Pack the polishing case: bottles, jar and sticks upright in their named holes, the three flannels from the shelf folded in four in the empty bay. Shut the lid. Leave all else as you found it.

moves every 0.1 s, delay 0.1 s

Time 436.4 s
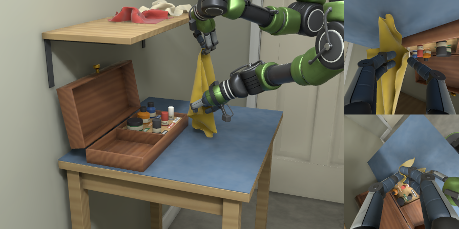C519 R522563598514585550560533427000t500498645i512504646m488505647e600540596 L519610584465559573410500456024t500521646i512480647m488480647e589540482

hold
hold
hold
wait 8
Lt500495500i500506500m500506500
hold
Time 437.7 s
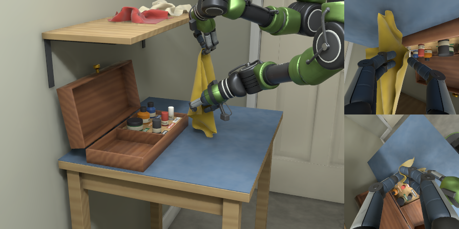C519 R522563598514585550560533427000t500498645i512504646m488505647e600540596 L518610585465559573410501456024t500521646i512480647m488480647e588540482

Lt500494500i500506500m500506500
Lt500494500i500506500m500506500
Lt500494500i500506500m500506500
Lt500494500i500506500m500506500
Lt500494500i500506500m500507500
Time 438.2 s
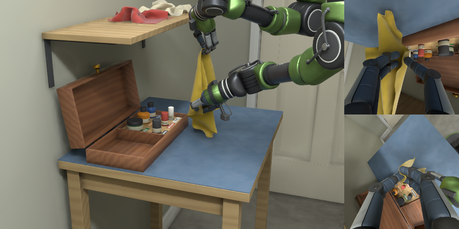C519 R522563598514585550560533427000t500498645i512504646m488505647e600540596 L518610585465559573410501456005t500512646i512490647m488490647e588540482

Lt500494500i500506500m500506500
Lt500494499i500506499m500507499
Lt500493499i500508499m500507499
Lt500489495i500510496m500510496
Lt500478488i500519491m500518491
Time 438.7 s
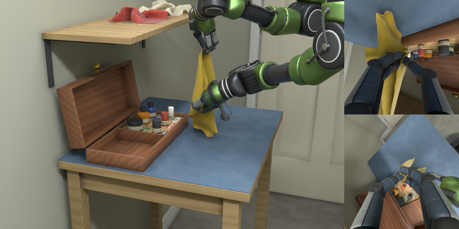C519 R522563598514585550560533427000t500498645i512504646m488505647e600540596 L518610585465559573410501456000t500508647i512493649m488494649e588540482

Lt500469480i500527485m500526485
hold
hold
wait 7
R500501500499497500500 L505496495497500499500
R500502501497494500500 L510491490495500498500
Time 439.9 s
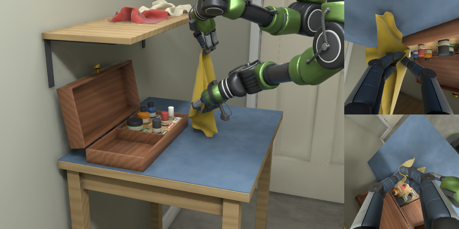C519 R522564598514585550560533427000t500498645i512504646m488505647e600540596 L519609585465560572410501456000t500506646i512493648m488496647e589540482

R500503502495491500500 L515486484491499496500
R500504502493489499500 L518483480489499495500
R499506502492487499500 L520481478487498494500
R498506502492486499500 L520481477487499494500
R499506503492486500500 L519480478487499493500
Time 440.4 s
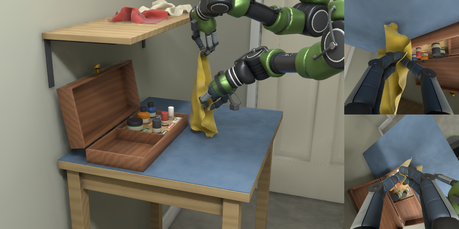C519 R521566599507590544572525436000t500498645i512504646m488505647e605541599 L526603576469573561411500454000t500506646i512493648m488497647e591538474

R499506503492486500500 L518479479487499493500
R499506503492486500500 L517477481487499493500
R498505502492486500500 L515476483487499493500
R498505502492486499500 L513474485487499493500
R498505502492486499500 L511473486487499493500
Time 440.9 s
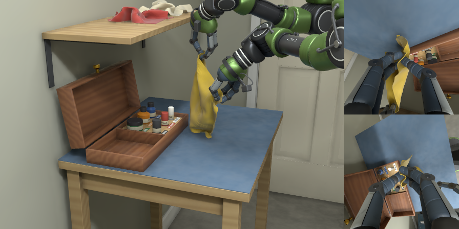C519 R520569599500594533584518449000t500498645i512504646m488505647e612542602 L533593567476586545412501453000t500506646i512493648m488497647e591537470

R499506503492486499500 L510472487486499493500
R499506503492486500500 L509472487486500493500
R499506503491486500500 L509472487487500493500
R498506503492486500500 L509473487487500493500
R498505503492487500500 L509474488488499494500
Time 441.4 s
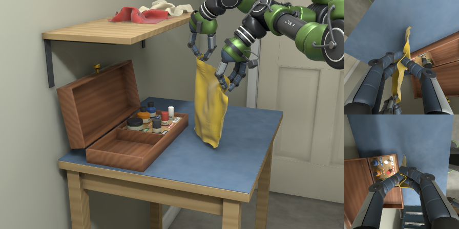C519 R518572600496598521594511466000t500498645i512504646m488505647e617542604 L537582561486595527412501452000t500506646i512493648m488497647e589538474

R498505502493488500500 L508476490489499494500
R499504502494490500500 L507480491491500495500
R499503501496492500500 L505485493493500496500
L504491495495500497500
R501500500499498500500
